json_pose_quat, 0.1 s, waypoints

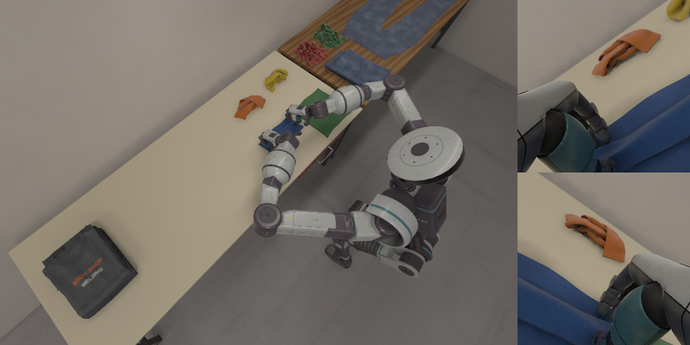R 802 -121 839, 10 0 -100, 100 -1 10, 24, tips 21 36 153, 30 80 155, 6 81 154. L 796 105 836, 10 0 -100, -99 1 -10, 26, tips 21 -35 153, 30 -81 155, 6 -81 154. Base. Camera 314 772 2178, 27 -33 -90, -74 -67 2
{"right": {"position": [0.802, -0.121, 0.839], "rotation": [0.035, 0.711, 0.702, 0.034], "gripper": 0.024, "thumb": [0.021, 0.036, 0.153], "index": [0.030, 0.080, 0.155], "middle": [0.006, 0.081, 0.154]}, "left": {"position": [0.796, 0.105, 0.836], "rotation": [0.037, -0.702, 0.710, -0.034], "gripper": 0.026, "thumb": [0.021, -0.035, 0.153], "index": [0.030, -0.081, 0.155], "middle": [0.006, -0.081, 0.154]}, "base": [0.000, 0.000, 0.000]}

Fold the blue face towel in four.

{"right": {"position": [0.803, -0.120, 0.839], "rotation": [0.038, 0.710, 0.702, 0.035], "gripper": 0.030, "thumb": [0.021, 0.032, 0.153], "index": [0.030, 0.084, 0.155], "middle": [0.006, 0.085, 0.154]}, "left": {"position": [0.798, 0.105, 0.836], "rotation": [0.041, -0.702, 0.710, -0.040], "gripper": 0.031, "thumb": [0.021, -0.031, 0.153], "index": [0.030, -0.085, 0.155], "middle": [0.006, -0.085, 0.154]}, "base": [0.000, 0.001, -0.001]}
